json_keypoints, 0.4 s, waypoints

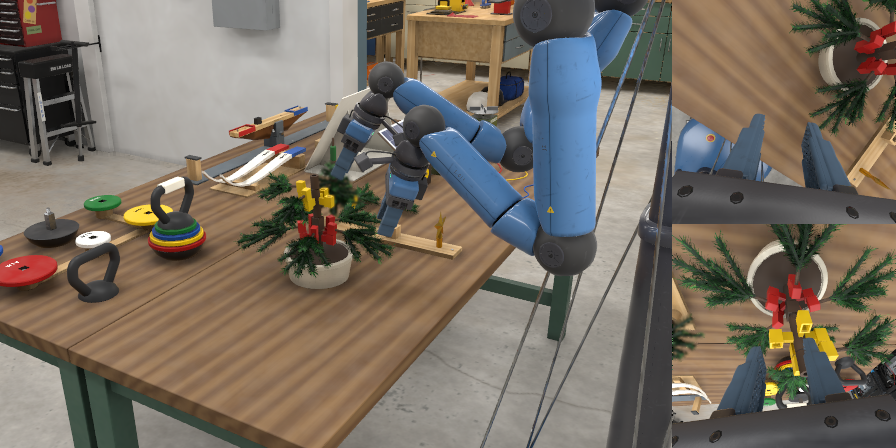R 568 27 262, 41 15 -90, -31 95 2, 40. L 381 162 223, 37 -7 -93, 49 -84 25, 40. Base. Camera -234 1297 763, 50 -77 -39, -84 -54 -1
{"right": {"points": [518.2, 9.4, 369.8, 576.9, -1.3, 261.4, 558.5, 55.5, 262.3]}, "left": {"points": [336.7, 170.0, 334.6, 395.3, 137.1, 230.9, 366.2, 187.0, 215.8]}, "base": [0.0, 0.0, 0.000]}

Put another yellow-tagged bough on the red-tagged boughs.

{"right": {"points": [476.0, -31.4, 331.2, 535.8, -37.0, 223.1, 510.5, 17.1, 222.8]}, "left": {"points": [337.3, 170.2, 334.4, 396.0, 137.3, 230.6, 366.9, 187.2, 215.5]}, "base": [0.1, 0.1, 0.000]}
